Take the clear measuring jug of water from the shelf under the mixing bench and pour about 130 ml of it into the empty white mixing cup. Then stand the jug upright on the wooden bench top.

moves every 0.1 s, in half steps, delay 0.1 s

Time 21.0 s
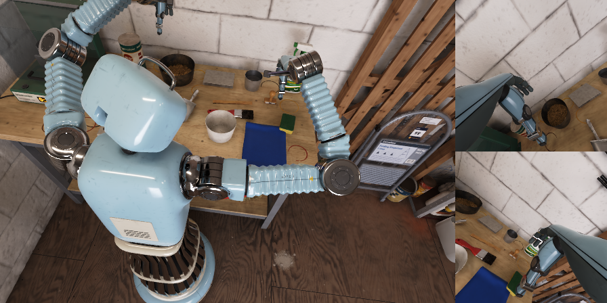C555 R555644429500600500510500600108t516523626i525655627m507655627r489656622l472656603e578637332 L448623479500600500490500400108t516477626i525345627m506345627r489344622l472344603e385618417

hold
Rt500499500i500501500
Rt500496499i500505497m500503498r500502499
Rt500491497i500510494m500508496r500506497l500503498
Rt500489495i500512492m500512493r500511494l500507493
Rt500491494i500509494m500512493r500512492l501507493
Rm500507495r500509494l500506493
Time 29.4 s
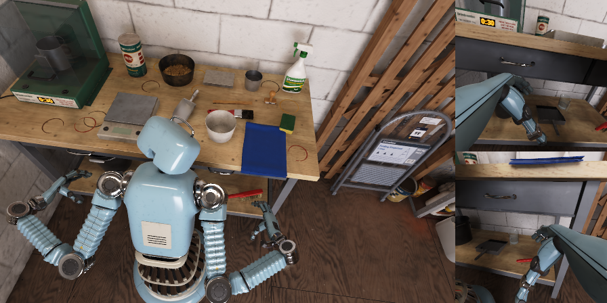C555 R548780351440580503510503599108t516509619i525670618m507670618r488671613l472665593e509751280 L356767377574567504504501400108t516477626i525345627m506345627r489344622l472344603e380758298

R500536500e493526512 L500536500e506526508
R500530498e495524510 L500530500e506524506
R500522498502500500500e496518508 L500522498e504516504
R500516500 L500516498e506512502
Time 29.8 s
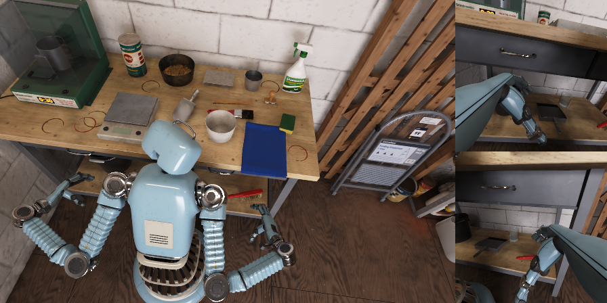C555 R548788351440580503510503599108t516509619i525670618m507670618r488671613l472665593e508757283 L356775377574567504504501400108t516477626i525345627m506345627r489344622l472344603e382764300

R500510500 L500510500502500498500e502506502
hold
hold
L500500500
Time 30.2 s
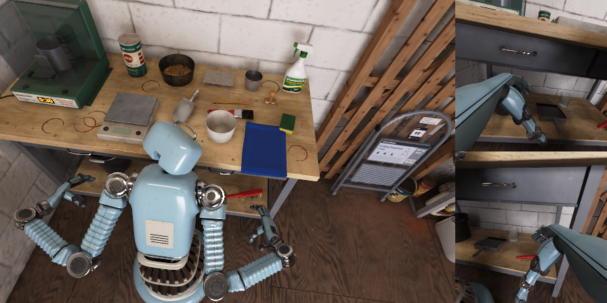C555 R548790351440580504510502599108t516509619i525670618m507670618r488671613l472665593e507759283 L356777377575566505504502400108t516477626i525345627m506345627r489344622l472344603e382766300

hold
hold
R500504500 L500504500
R500516500e500506504 L500518500498500502500e502504500
R500532500498500500500e498514508 L500534500e504512502
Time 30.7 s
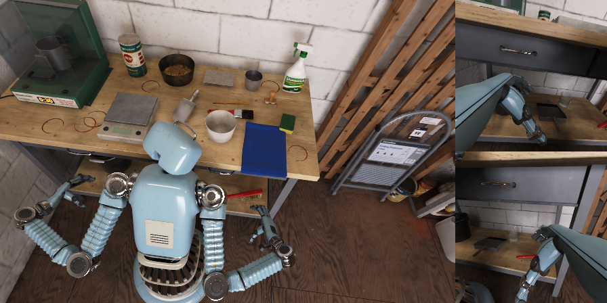C555 R548791351440580504510502599108t516509619i525670618m507670618r488671613l472665593e507759283 L356777377574567504504502400108t516477626i525345627m506345627r489344622l472344603e382766300

R500542502e497524512 L500542502e506520506
R500540500e495526512 L500540500e508522508
R500532500e495524512 L500530500e506522508
R500516500502500500500 L500514498e504510504
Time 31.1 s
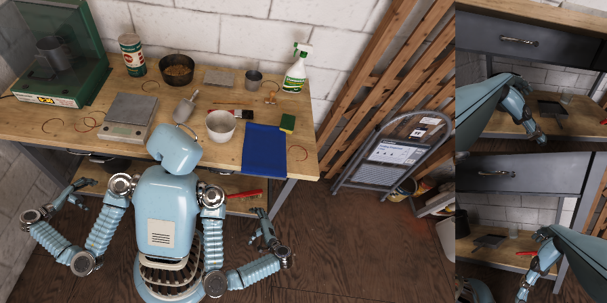C555 R548800351440580503510503599108t516509619i525670618m507670618r488671613l472665593e506764286 L356786377574567504504501400108t516477626i525345627m506345627r489344622l472344603e384769301

L500502498502500500500
R500500498
hold
hold
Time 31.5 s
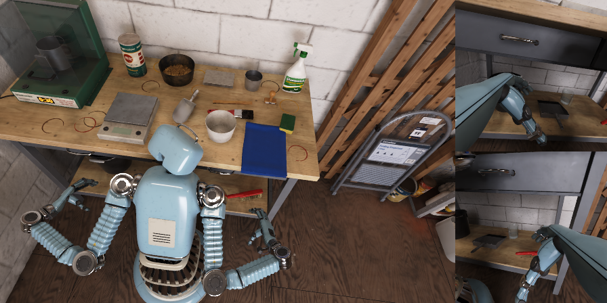C555 R548801351440580504510502599108t516509619i525670618m507670618r488671613l472665593e506766287 L356787377574567505504502400108t516477626i525345627m506345627r489344622l472344603e384771302

R495506514500500502500
R492512532500500504500
R487522557500498506500
R480530579502498508500
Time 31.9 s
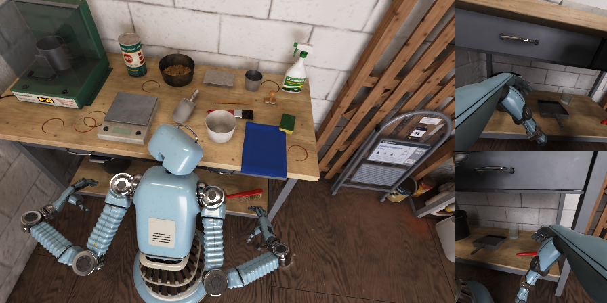C555 R547803356439579504510503599108t516509619i525670618m507670618r488671613l472665593e507767287 L356787377574567505504502400108t516477626i525345627m506345627r489344622l472344603e384771302

R477534591501498510500
R477536595501498510500
R477538597501498510500
R475538597501500510500
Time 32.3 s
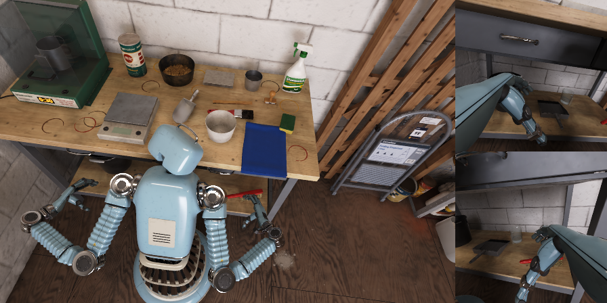C555 R542810376432574503507503600108t516509619i525670618m507670618r488671613l472665593e513776291 L356787377574567505504502400108t516477626i525345627m506345627r489344622l472344603e384771302

R477536597501500510500
R479536597501498510500
R479538597502498508500
R479540597504498508500
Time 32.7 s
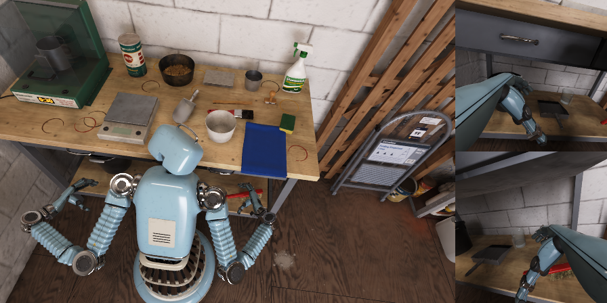C555 R537818398426567501505503600108t516509619i525670618m507670618r488671613l472665593e524787300 L356787377574567504504502400108t516477626i525345627m506345627r489344622l472344603e384771302

R479540597503498510500
R479540597501498510500
R481540597501498510500
R481542597501496510500e519552585
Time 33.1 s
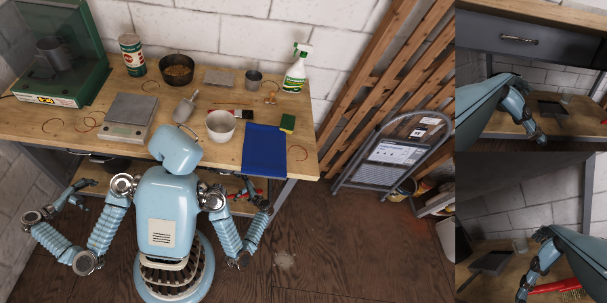C555 R532827419421561500502502600108t516509619i525670618m507670618r488671613l472665593e533799314 L356787377574567504504502400108t516477626i525345627m506345627r489344622l472344603e384771302

R481542597501496510500
R481542597501496510500
R483544597501498510500
R481542597501498510500
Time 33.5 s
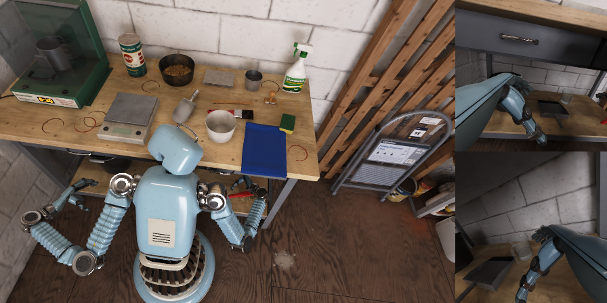C555 R527836441415553497497501600108t516509619i525670618m507670618r488671613l472665593e538809334 L356787377574567504504502400108t516477626i525345627m506345627r489344622l472344603e384771302

R481542597501496510500
R481542597501496510500
R481542597501498510500
R479542597499498510500
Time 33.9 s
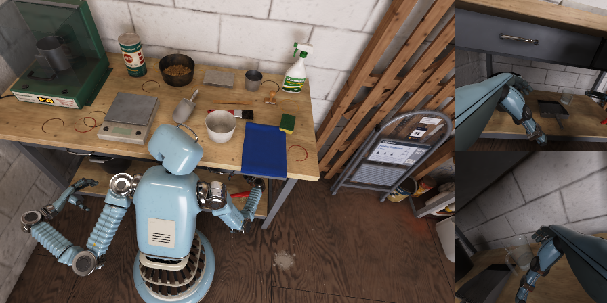C555 R523845462411545495493499600108t516509619i525670618m507670618r488671613l472665593e538816357 L356787377574567505504502400108t516477626i525345627m506345627r489344622l472344603e384771302

R477540597499498510500
R477540597500500508500
R473536593498502506500
R469530586498504506500
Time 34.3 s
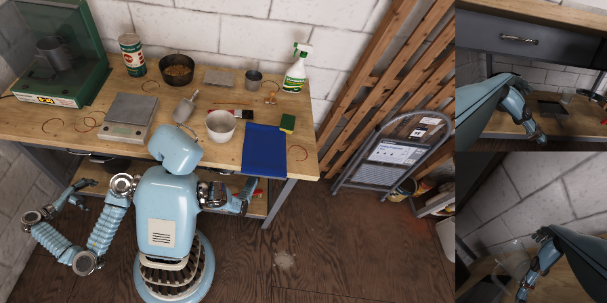C555 R518853483408538493492499600108t516509619i525670618m507670618r488671613l472665593e535816383 L356787377574567505504502400108t516477626i525345627m506345627r489344622l472344603e384771302

R472524571498504504500
R479516551498502502500
R488508531
R493504518500502500500
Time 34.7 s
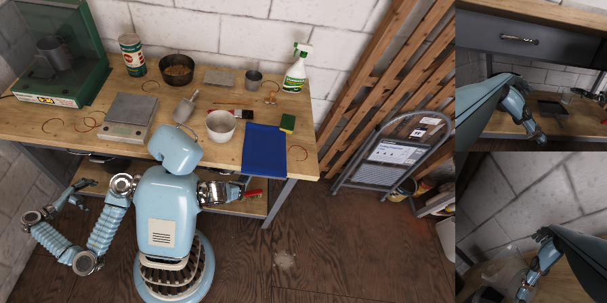C555 R512857497406534493493500600108t516509619i525670618m507670618r488671613l472665593e532810404 L356787377574567505504502400108t516477626i525345627m506345627r489344622l472344603e384771302

hold
R500502502
hold
hold
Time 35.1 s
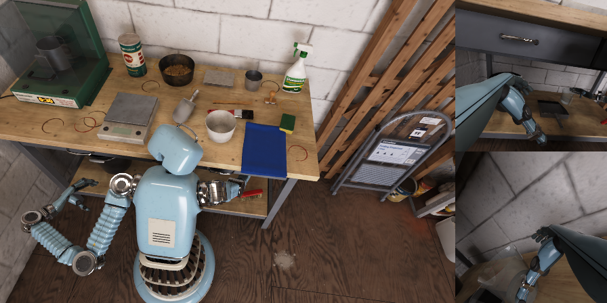C555 R512858499406534494494500600108t516509619i525670618m507670618r488671613l472665593e531808407 L356787377574567504504502400108t516477626i525345627m506345627r489344622l472344603e384771302

R490508497t500504502i500495504m500495504r500494503l500498502
R478520495
R456530494t501500500i500499501m500499500r500496503
R438534495t500502501i500498501m500498500l499502498
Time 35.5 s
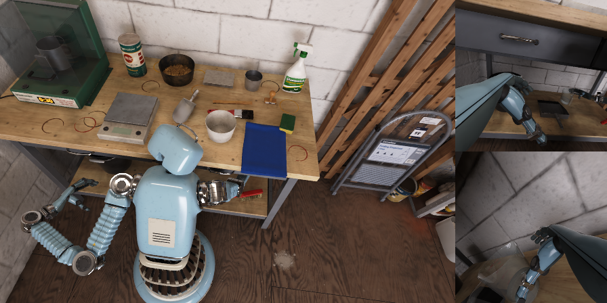C555 R508861498406534494494500600108t516512621i525666621m507666621r489666616l473660598e530808407 L356787377574567504504502400108t516477626i525345627m506345627r489344622l472344603e384771302

R432534494t500499499i500499500m500499500
R440528495t500502501i500497501m500498501
R452520495t500504502i500496502m500498501
R464514496t500506503i500496503m500497502
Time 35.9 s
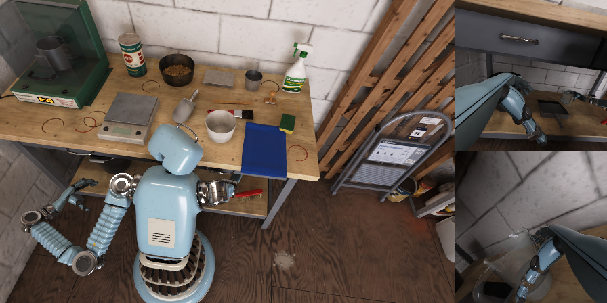C555 R494868497406534494494500600108t516513621i525664621m507665621r489666617l472662597e522811407 L356787377574567504504502400108t516477626i525345627m506345627r489344622l472344603e384771302

R474510497t500499500i500501500m500501500
R486506499i500503499
R494502500
Rt500499499
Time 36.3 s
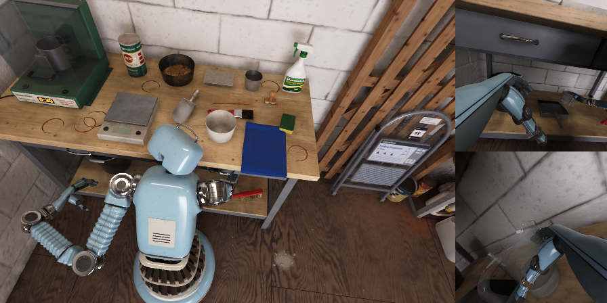C555 R489870497406534494494500600108t516513622i525664622m507665622r489666617l472662597e519812407 L356787377574567504504502400108t516477626i525345627m506345627r489344622l472344603e384771302

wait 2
Rt500504503i500495503m500495503r500495503l500496504
hold
Rt500504503i500495503m500495503r500495503l500495505
Rt500504503i500499500m500495503r500495503l500496504
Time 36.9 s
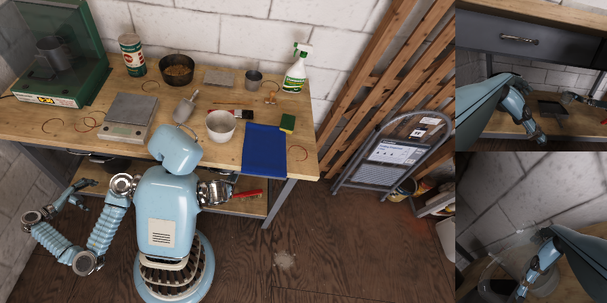C555 R489870497406534494494500600108t516516623i525661624m507661624r489662619l473657601e519812406 L356787377574567504504502400108t516477626i525345627m506345627r489344622l472344603e384771302

Rt500503502m500495503r500495502
R500500500500498500500t500498498m500495502r500495501
Rt499498499i500498501m500499500l500501499
Rt500508502i500493503m500497500
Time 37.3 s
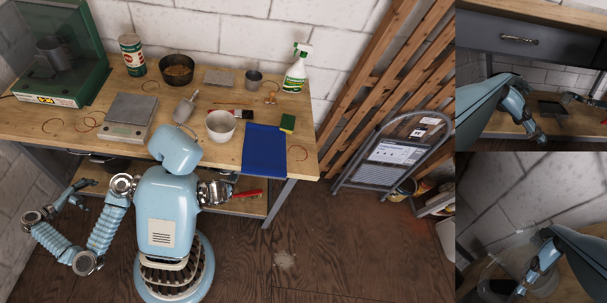C555 R489870497406534494493500600108t516519626i525660624m507656627r489656622l473654605e519812407 L356787377574567504504502400108t516477626i525345627m506345627r489344622l472344603e384771302

Rt500516505i499488505m500495501
Rt500516504i499488505m500494502
Ri499486505m500491502r500498501l500499501
Rt500515502i499485505m500490502r500496501l500498502
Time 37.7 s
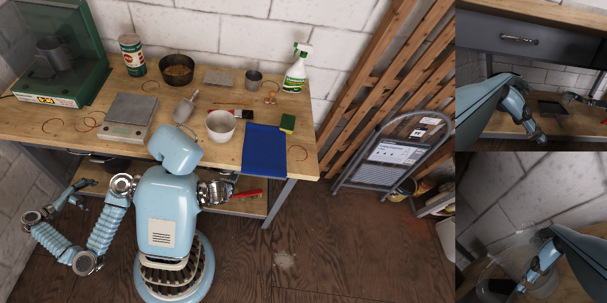C555 R490870497406534493493500600108t516526628i525657626m507655627r489654622l472655604e519812407 L356787377574567504504502400108t516477626i525345627m506345627r489344622l472344603e384771302

hold
Rr500498500
Rr500496501
hold
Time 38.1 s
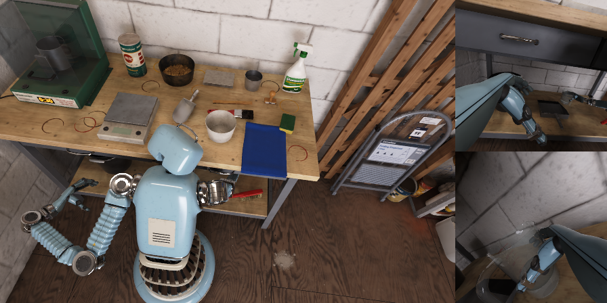C555 R490870497406534494493500600108t516529628i525656626m507654627r489652623l472653606e519812407 L356787377574567504504502400108t516477626i525345627m506345627r489344622l472344603e384771302

R500496500
R500490502
R502478504
R508466506500498500500
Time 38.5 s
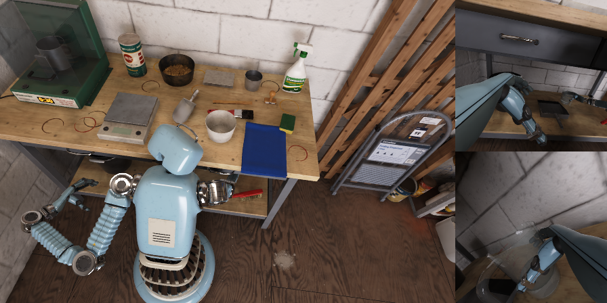C555 R489869497406534493493500600108t515528628i524656627m506654627r488651623l472653606e519812406 L356787377574567504504502400108t516477626i525345627m506345627r489344622l472344603e384771302

R518454497500496500500
R527444483500494500500
R534448458500494500500
R542456436502494502500
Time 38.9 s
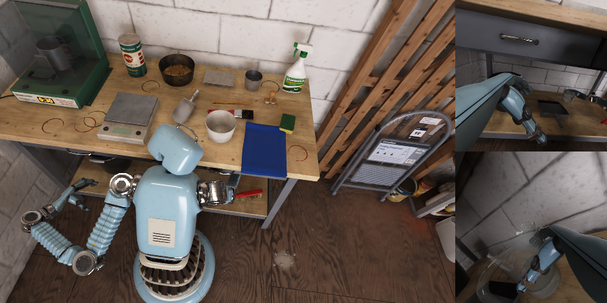C555 R493860496407534490490500599108t515528628i524656627m506654627r488651623l472653606e522815399 L356787377574567504504502400108t516477626i525345627m506345627r489344622l472344603e384771302

R544464426502494502500
R544468426502496502500
R544470422502496502500
R542470422500494502500e534500430
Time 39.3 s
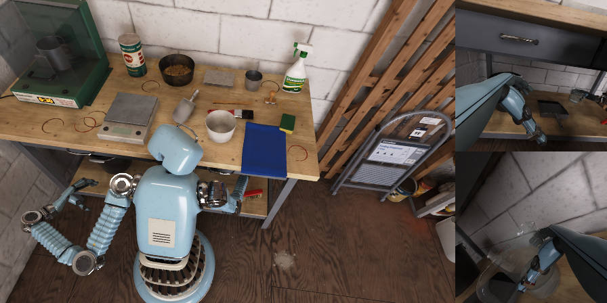C555 R502852480407535487487500599108t515528628i524656627m506654627r488651623l472653606e528819381 L356787377574567504504502400108t516477626i525345627m506345627r489344622l472344603e384771302

R540468422e532496430
R536466422e522494427
R532462420e516490427
R528462419e512488425
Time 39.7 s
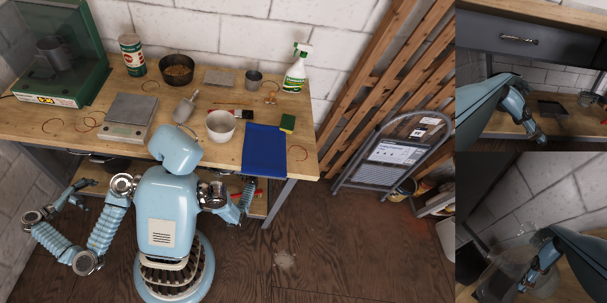C555 R511846462407535485485500599108t515528628i524656627m506654627r488651623l472653606e534818364 L356787377574567504504502400108t516477626i525345627m506345627r489344622l472344603e384771302

R524460419e508486424
R524460419502500502500e506482424
R522458419502502504500t502512502r500496501
R520458419500502502500
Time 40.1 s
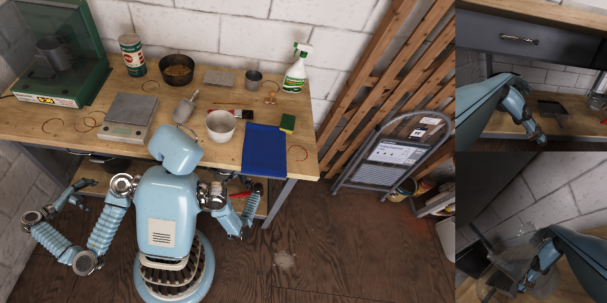C555 R517837444407535486485500599108t515528628i524656627m506654627r488651623l472653606e535815346 L356787377574567504504502400108t516477626i525345627m506345627r489344622l472344603e384771302

R518458419500502502500
R518456419500502502500
R518456419500502502500
R518458419500502502500
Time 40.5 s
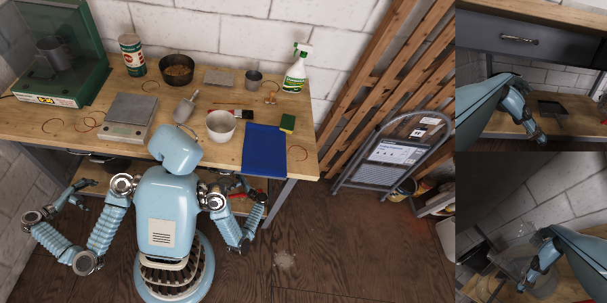C555 R521828426407534488488500599108t516528628i524656627m506653627r488650623l472653606e534809329 L356787377574567504504502400108t516477626i525345627m506345627r489344622l472344603e384771302

R516458419500502502500
R516458419500502502500
R517458417500502502500
R517458417500502502500
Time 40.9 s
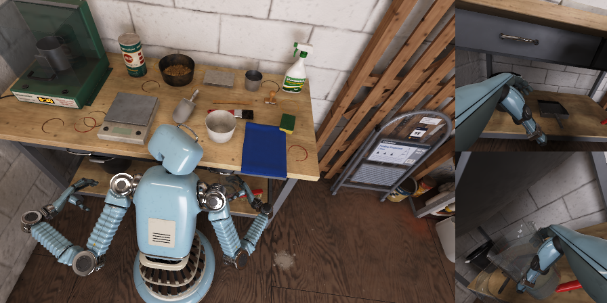C555 R524819408406534491490500600108t516528628i524656627m506653627r488650623l472653606e530800314 L356787377574567504504502400108t516477626i525345627m506345627r489344622l472344603e384771302

R514460419502502502500
R515462417502502502500
R515462415500502502500
R513462415
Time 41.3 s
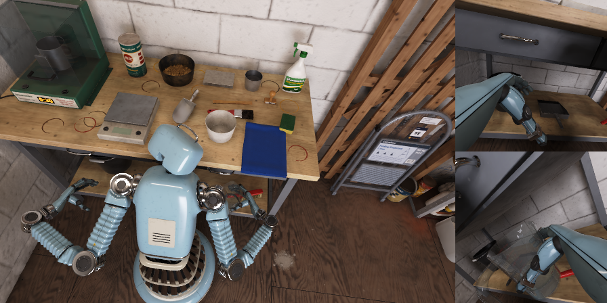C555 R527810389406534493493499600108t516528628i524656627m506653627r488650623l472653606e523790302 L356787377574567504504502400108t516477626i525345627m506345627r489344622l472344603e384771302

R511462416500502500500r500495502
R511464416
R510468420500500502500e484442467
R510470426e490438469
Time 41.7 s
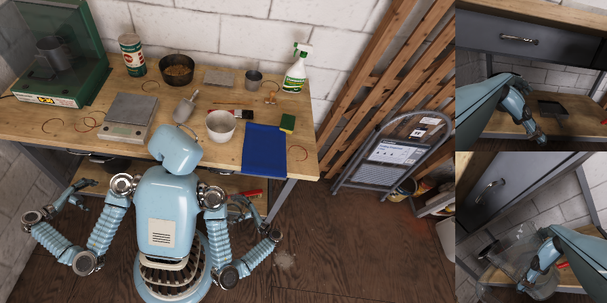C555 R529802370406535495495500600108t516528628i524655627m506653628r488650623l472653606e516779293 L356787377574567504504502400108t516477626i525345627m506345627r489344622l472344603e384771302

R509476438500500502500e489456479
R507482454e491476489
R506488470e498478492
R503492482e502476492
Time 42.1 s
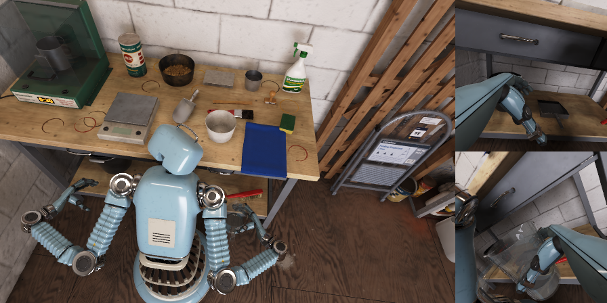C555 R530796357406534495495500600108t516528628i524655627m506653628r488650623l472653606e513769288 L356787377574567504504502400108t516477626i525345627m506345627r489344622l472344603e384771302

R502496492e502488496
Re500496498
hold
Rt500512501i500487504r501496501
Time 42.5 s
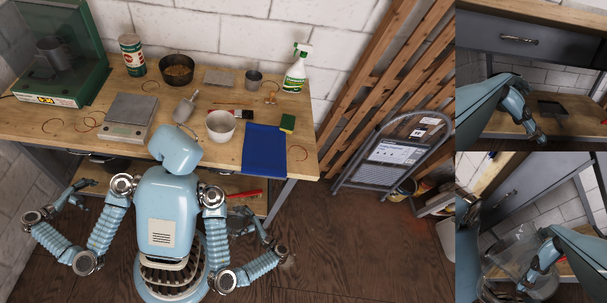C555 R531795354406534495495500600108t516528628i524655627m506653628r488650623l472653606e514766288 L356787377574567505504502400108t516477626i525345627m506345627r489344622l472344603e384771302

hold
R500496498 L500496500
R500490498e498492496 L500490500e496492498
R500482500e500488494 L500484498e496488496
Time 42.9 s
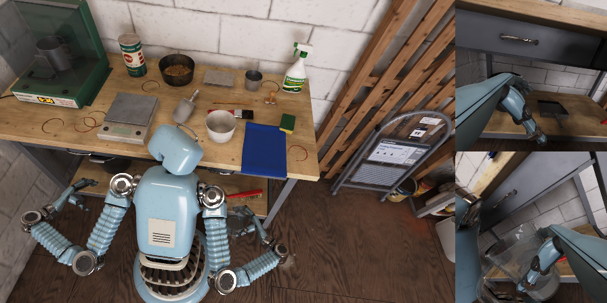C555 R531795354406534495495500600108t515528627i525654627m506652628r489650623l472653606e514766288 L356787377574567504504502400108t516477626i525345627m506345627r489344622l472344603e384771302

R500476500e500484492 L500478498e496484494
R500470500e501482490 L500472500e494478492
R500464500502502500500e501476488 L498466500e493472490
R500458498e503472486 L498460498502500498500e493468488
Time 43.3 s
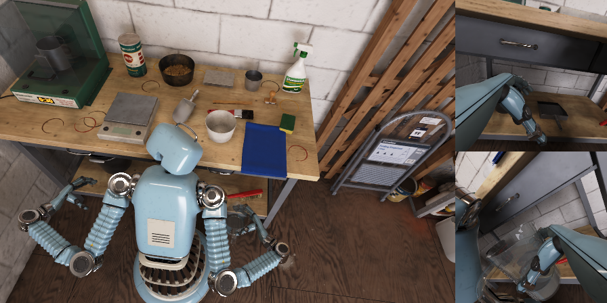C555 R531790354406534495495500600108t515528627i525654627m506652628r489649623l472653606e514763286 L356782377574567504504502400108t516477626i525345627m506345627r489344622l472344603e383767300

R500454498e505468486 L500454500e491466487
R500448500e505466486 L502450500e491462487
R500442500e505464486 L500444498e491458485
R500442500e507464486 L500446498e489460487
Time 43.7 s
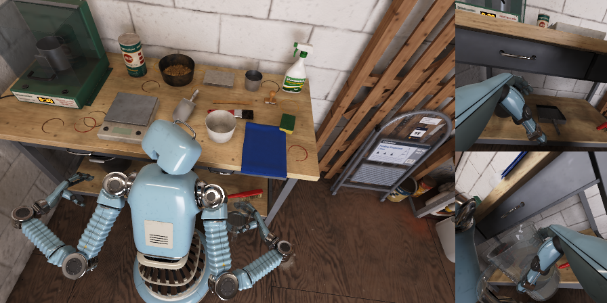C555 R531780354406533496495499600108t515528627i525654627m506652628r489649623l472653606e514756283 L356772377575566505504503400108t516477626i525345627m506345627r489344622l472344603e381759297

R500452500e507468488 L500454500e491466489
R500456500e507470488 L500456502e491466489
R500458500e507472490 L500460500e493468490
R500458500t501512502i500489503r500496502e507472490 L500460498e492470492
